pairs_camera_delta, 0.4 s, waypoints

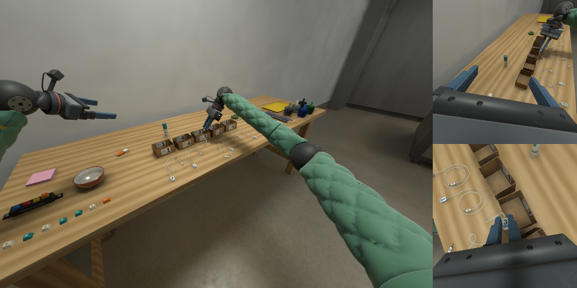R -64 -101 849, -53 79 30, -37 -54 76, 14. L -442 -135 561, 36 -9 93, 82 50 -27, 110. Camera 469, 0 -84 -54

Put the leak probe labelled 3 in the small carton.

R: position x=-20 y=-16 z=+26 rotation rx=-0.1 ry=-8.4 rz=-10.3 grip=-14 | L: position x=+0 y=+0 z=+0 rotation rx=+0.1 ry=+0.0 rz=+0.0
